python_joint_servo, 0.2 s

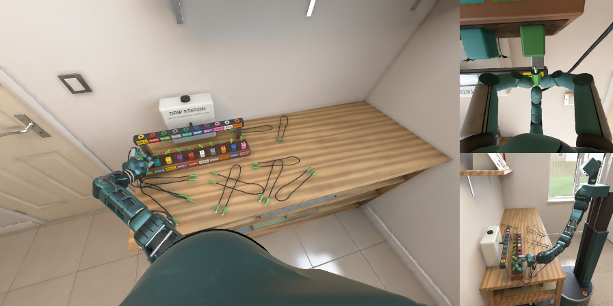R joints -43 40 59 -59 -87 6, 671 290 132, 98 1 -21, 10 84 53, 8, tips 0 -14 136, 13 7 136, -7 4 132. Torso joints 638. Base. Camera 105 -18 708, 62 -15 -77, -24 -97 0
arm.servo_j([-0.748, 0.691, 1.037, -1.027, -1.510, 0.099])
arm.gripper.move(0.008)
arm.move_thumb(0.000, -0.014, 0.136)
arm.move_index(0.013, 0.007, 0.136)
arm.move_middle(-0.007, 0.004, 0.132)
torso.move(0.638)
base.move(0.000, 0.000, 0.000)

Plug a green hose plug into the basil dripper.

arm.servo_j([-0.747, 0.692, 1.000, -1.028, -1.491, 0.128])
arm.gripper.move(0.000)
arm.move_thumb(0.000, -0.009, 0.133)
arm.move_index(0.006, 0.003, 0.131)
arm.move_middle(-0.009, 0.004, 0.132)
